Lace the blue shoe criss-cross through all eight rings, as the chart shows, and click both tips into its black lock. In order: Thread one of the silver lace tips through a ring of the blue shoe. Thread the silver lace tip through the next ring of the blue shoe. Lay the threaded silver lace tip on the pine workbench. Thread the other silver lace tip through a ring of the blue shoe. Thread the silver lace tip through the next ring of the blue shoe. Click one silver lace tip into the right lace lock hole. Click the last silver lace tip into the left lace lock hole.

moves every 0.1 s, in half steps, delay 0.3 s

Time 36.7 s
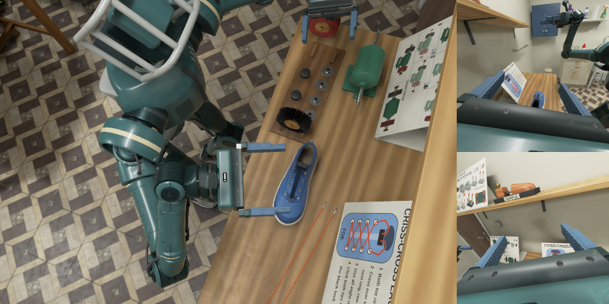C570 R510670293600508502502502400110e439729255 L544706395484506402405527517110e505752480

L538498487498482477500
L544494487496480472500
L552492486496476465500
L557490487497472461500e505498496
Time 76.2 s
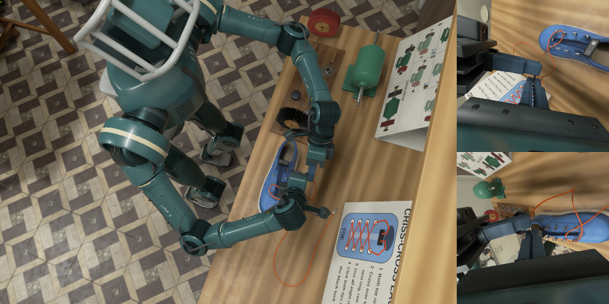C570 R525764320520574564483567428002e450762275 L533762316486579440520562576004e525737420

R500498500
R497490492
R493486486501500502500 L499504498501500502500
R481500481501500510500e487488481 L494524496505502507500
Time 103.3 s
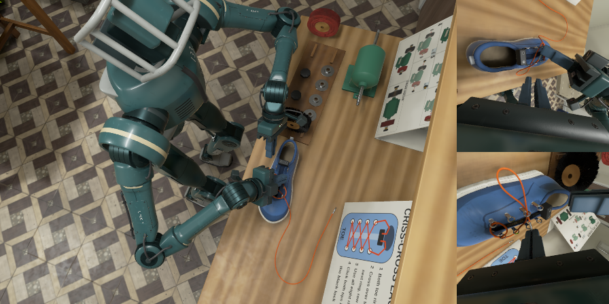C570 R517782322567564537514440579002e417769269 L505775340491579439449444435008e521750446

R544414506553544524500 L507488519500518487500
R544412504555544523500 L508490518500518487500
R544412504555544523500e588492533 L509490520500518487500
R544414504553544524500e589484537 L507488521500518489500
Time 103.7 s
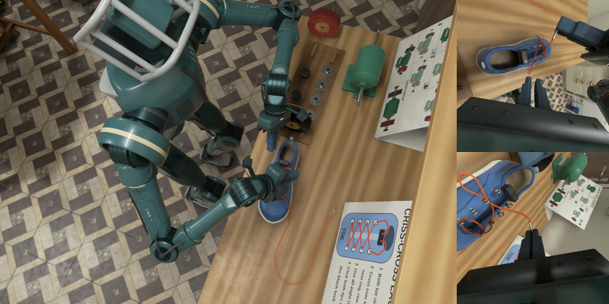C570 R526764322569562537544423546002e433770273 L507772345491580440436450442008e522747450

R538424506552544522500 L507488519499518490500
R532434508552544522500 L507488519498518488500
R524444509550542523500 L507488519500518487500
R520450510550542521500 L509488520500516487500
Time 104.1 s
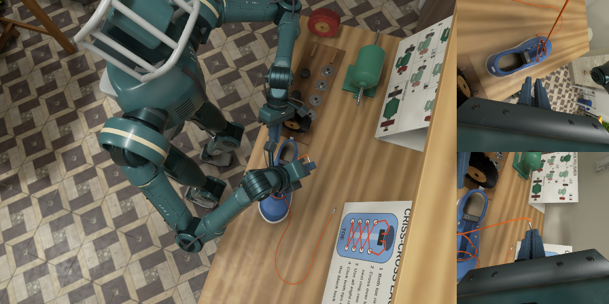C570 R536746323571559538565424496002e452767281 L509769349490580441424456452008e522744454

R518454511550542521500e546488541 L509490520500516487500
R518456511550542523500 L507490521500518487500
R519458512550542523500 L507488519500518487500
R521458512550542521500e538472525 L508488518500518487500
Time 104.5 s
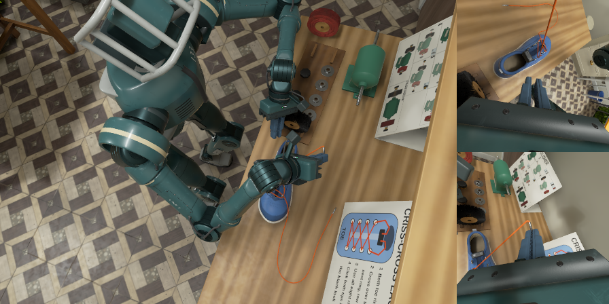C570 R541734325573557537567447449002e463764288 L510767353490581442415463463008e522742458

R522462514550542521500e532468512 L509488520500518487500
R527476516553542524500e523470507 L507488521500518489500
R543512527558548526500e519496529 L507490519500516489500
R560548538563554529500e513522557 L508490518500516487500
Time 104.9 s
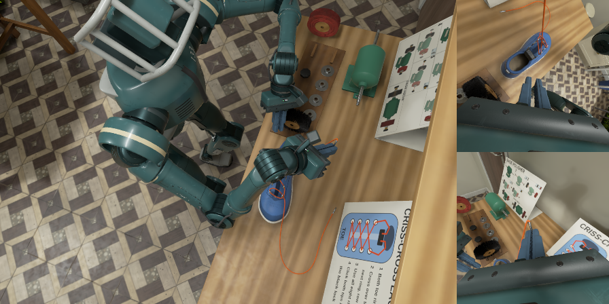C570 R545725327575556535551483416002e471758294 L512764358491582443407472476008e521739461

R569568546568558531500e510526558 L510490518500518487500
R571570545568558531500e506518547 L510488516500518487500
R568572542567558529500e506510534 L508490512500518487500
R565576541566556530500e507500519 L508490512500518487500
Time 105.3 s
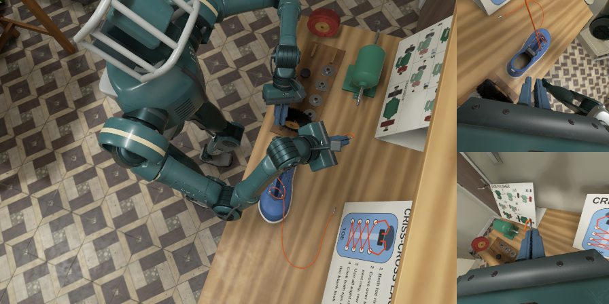C570 R556729334576557532515532406002e474760303 L514762362491583444403481488008e521737465

R560582532553546526500e503500509 L510490509500516487500
R557588523543536519500e500504511 L509490507500516487500
R552594516534530513500e499506509 L510492505500518489500
R546596511530524513500e497510516 L511490502498520488500
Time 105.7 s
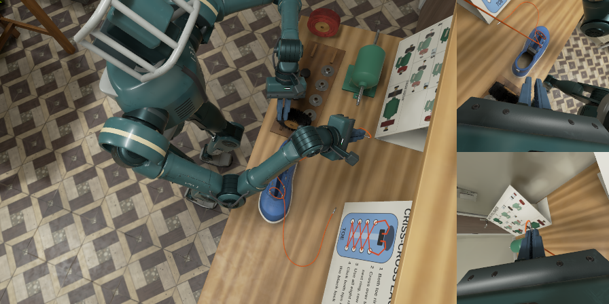C570 R571746344574561528467570436002e476761309 L515759365492583445400491502008e520735467

R534588505525518512500 L518486496495534479500
R515572499521510512500 L525482487493550467500
R467534484510486509500 L531480472491560461500
R421496468498464507500 L534480458488564460500
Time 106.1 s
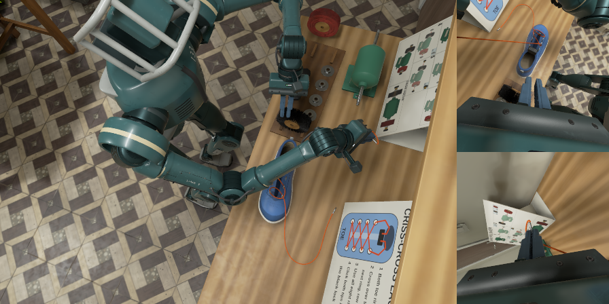C570 R581766347573562528448577464002e475763312 L518757365492583445401501517008e521734467

R398476462494452506500 L535482448487564458500
R394472463492450507500 L535484443489566455505
R394474463492450507500 L537484443489566455500
R393474459494448506500 L537484443489566457500
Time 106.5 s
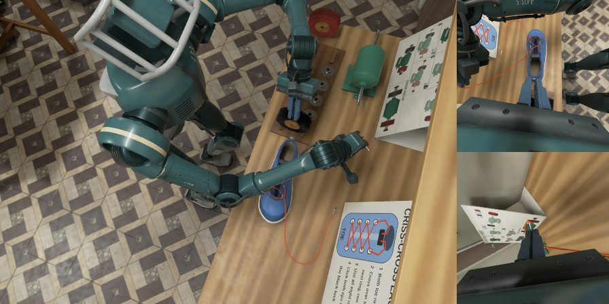C570 R571771343564565540448576460002e469767303 L525753358491581443423531556008e524733459

R391474460494448506500e471494447 L537484443489566457500
R393474459492450507500e473490454 L535486443487564458500
R400478463492454507500e475484452 L528494448489556463500
R415486468493458505500e473476448 L519508451491544469500
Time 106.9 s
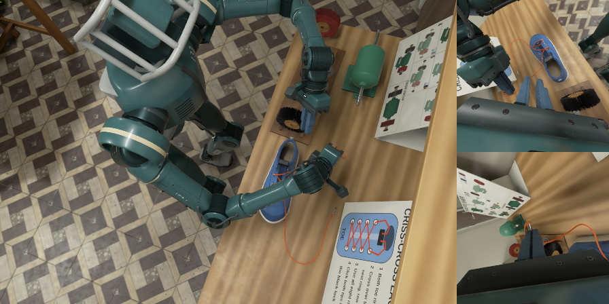C570 R549765334543570557463571440002e462766290 L533749346488580441473555579013e527732445

R448500484497474503500e479484465 L507528453494526483503
R480512496 L498538458498508494500
R495516504 L496538470499500498494
R499512504 L497528480
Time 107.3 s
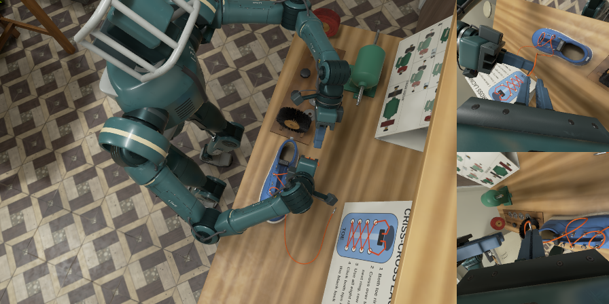C570 R529762327522574563481567428002e456763281 L538749334485579440518562577014e527732434

R501508502 L497514491
L499504496
R500500500
hold
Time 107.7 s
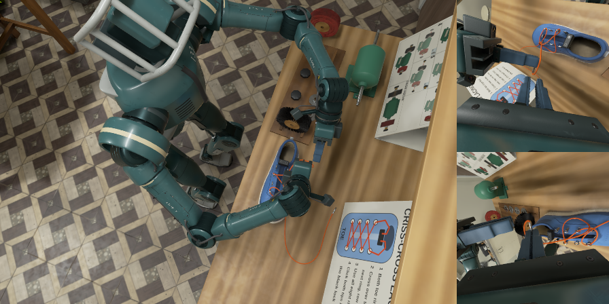C570 R528764328520574564482567428002e455764281 L538757328486579440519562576010e527735431

hold
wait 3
R495496485
R488494466500498500500
R486494448497494497500
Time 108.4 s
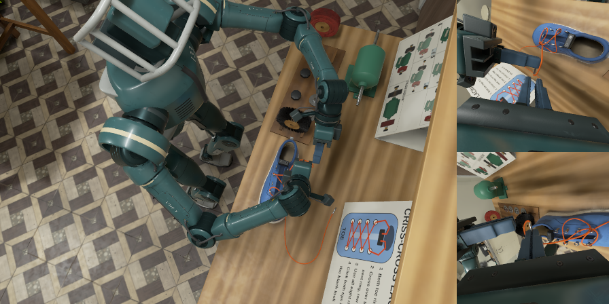C570 R528765328520574564482567428002e455764281 L538757328486579440519562576010e527735431

R486498435492486490500e475474458
R492502433481462471500e477468457
R498510435470438451500
R504514437466428444500
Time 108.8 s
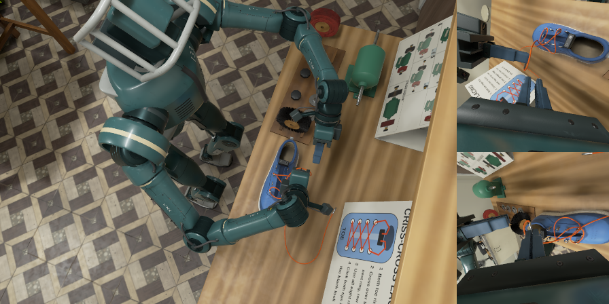C570 R526764317519575563488565425002e451761275 L538757328486579440519562576010e527735431

R506516439465426442500
R506516439465426442500
R505518437465426442500
R503524431465424449500
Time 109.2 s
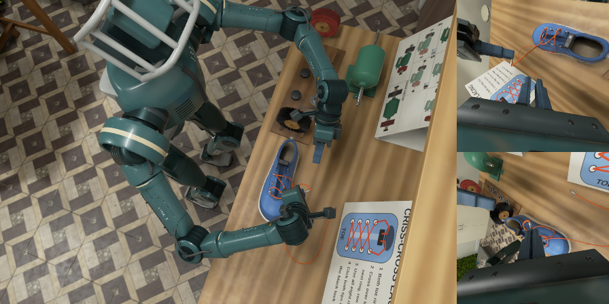C570 R526766303520581554550539423002e448756269 L538757328486579440519562576010e527735431

R501530423464422457500
R499536413463422466500
R496542408462422471500
R495546406461422473500
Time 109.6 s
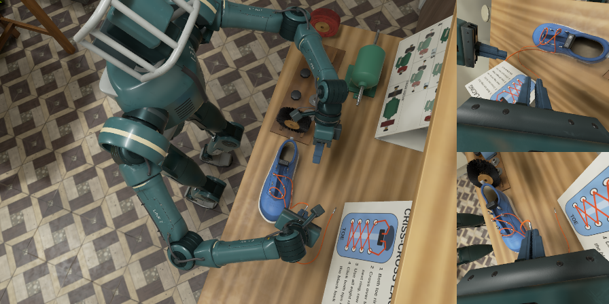C570 R527772288523586546592495461002e444753265 L538757328486579440519562576010e527735431

R494544405461422473500
R496540408464426475500
R497532412469434477500
R500518428480460486500
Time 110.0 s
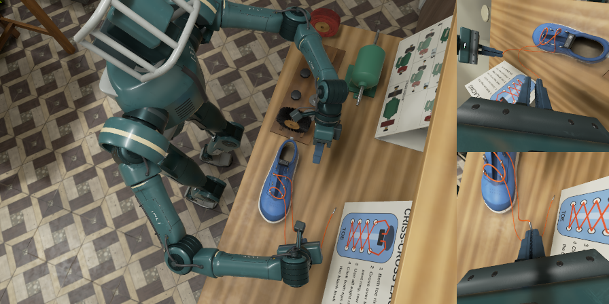C570 R526781268518592533593473523002e444748262 L538757328486579440519562576010e527735431

R502504444492486494500
R503498454
R504496456
R502498463
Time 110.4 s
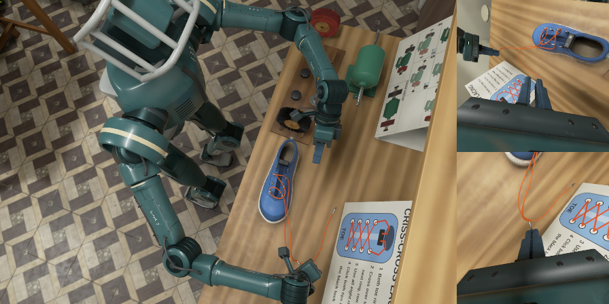C570 R525786252519595526578469555002e444745261 L538757328486579440519562576010e527735431

R502498474
R500498487
hold
R500500500
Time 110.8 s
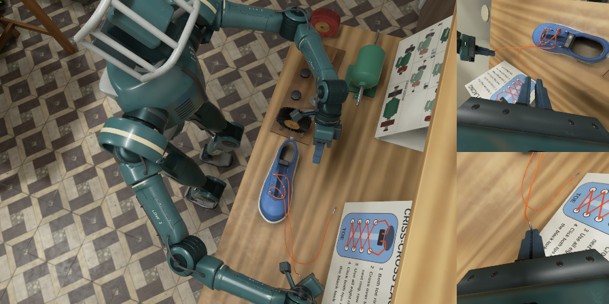C570 R526785244519595526578469555002e448741262 L538757328486579440519562576010e527735431

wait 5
R503498490497490499500
R505498483497482497500
R506496481496480495500
R504498482496480495500
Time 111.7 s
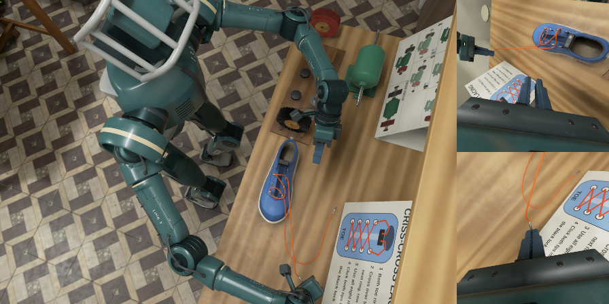C570 R526785243519595525577470556002e449740262 L538757328486579440519562576010e527735431

R503498490497488497500
R502500499
R497504516501512504500
R493506534506526506500e475530494
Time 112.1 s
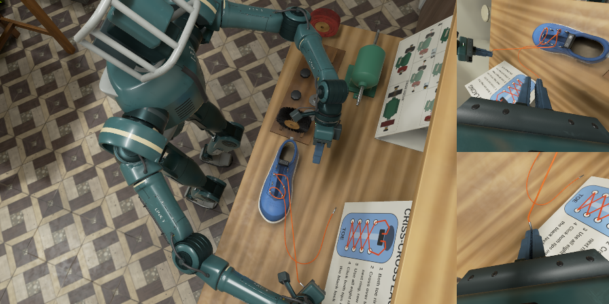C570 R527784239518595526567469567002e452738263 L538757328486579440519562576010e527735431

R488506557510540509500
R488504574513552514500
R492490586521558518500
R498474592528560520500
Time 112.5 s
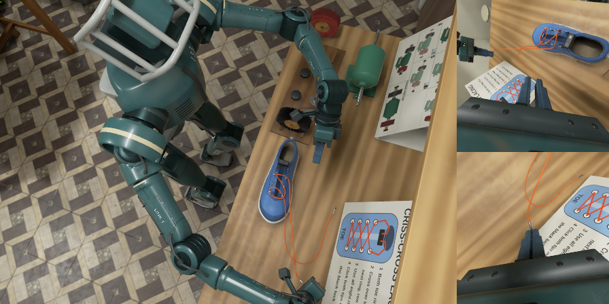C570 R526785244519595525576469557002e447743262 L538757328486579440519562576010e527735431

R503464594533560520500
R506460595534560520500
R508458595534560518500e502524512
R507458593534560518500e503526514
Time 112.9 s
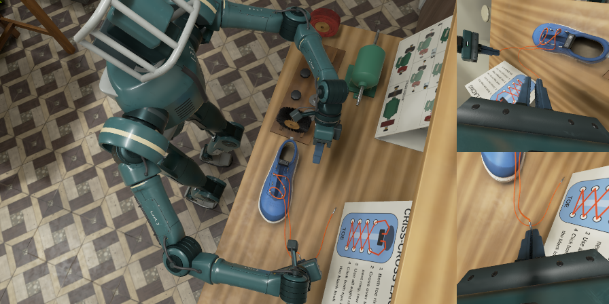C570 R525782263519593532596476514002e443748262 L538757328486579440519562576010e527735431

R506462591534562524500
R506464589534564531500
R502468586533568541500
R499472581533570552500
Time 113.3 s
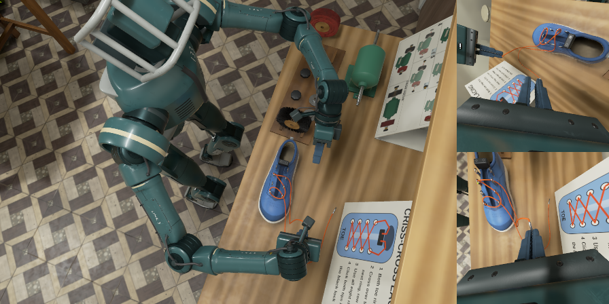C570 R526773284524587544594492465002e444753265 L538757328486579440519562576010e527735431

R500474578533570558500
R500474580534570560500e526496514
R500476580534572560500e521498512
R499476577532570556500
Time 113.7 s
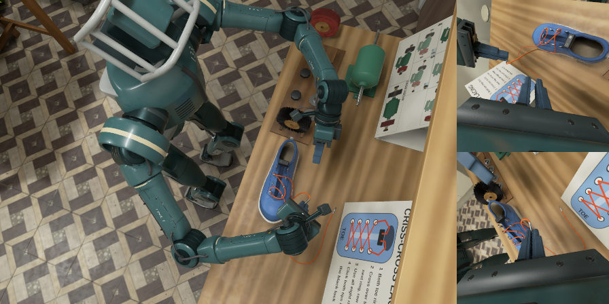C570 R527766302521582553560532427002e450755269 L538757328486579440519562576010e527735431

R502484565527554546500
R504498549519536531500
R506510536510518516500
R506516523
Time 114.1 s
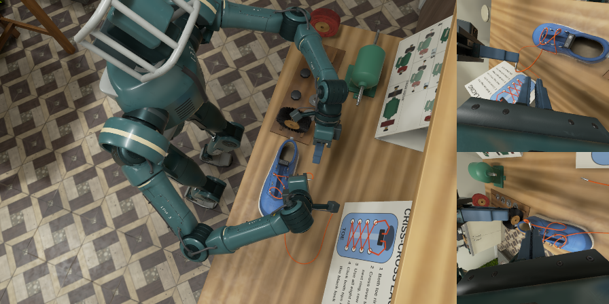C570 R527761319516576562498563423002e454755273 L538757328486579440519562576010e527735431

R506514517
R504510511
R501506504
hold
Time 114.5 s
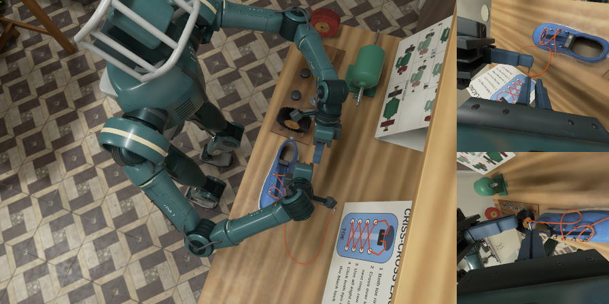C570 R528763326516574565483567428002e455758275 L538757328486579440519562576010e527735431

hold
R500500500
hold
hold
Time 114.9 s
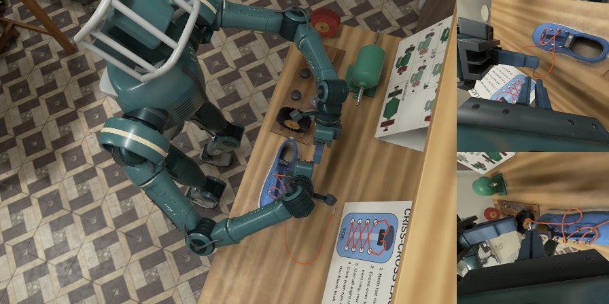C570 R528764327516574565483567428002e455758275 L538757328486579440519562576010e527735431

L492514490499502498500
L487524481501504496500
L489524481
L495516487
L500508494
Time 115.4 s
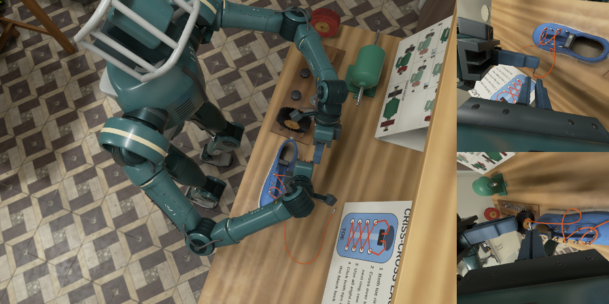C570 R528764328516574565483567428002e455758275 L537759327486579440521562576010e526736429

hold
L500500500
L500500500500500500490
hold
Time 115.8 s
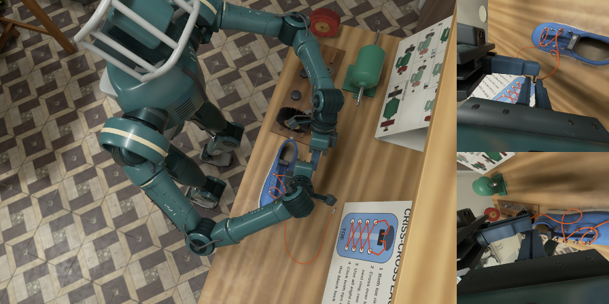C570 R528764328516574565483567428002e455758275 L536762324486579440522561576010e526737428

hold
hold
R500500500500500500510
R500500500500500500507
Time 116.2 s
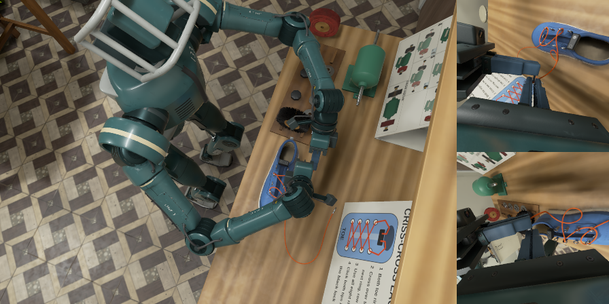C570 R528764327516574565483567428002e455758275 L536762324486579440522561576004e526737428

hold
hold
R499498498
R499490492
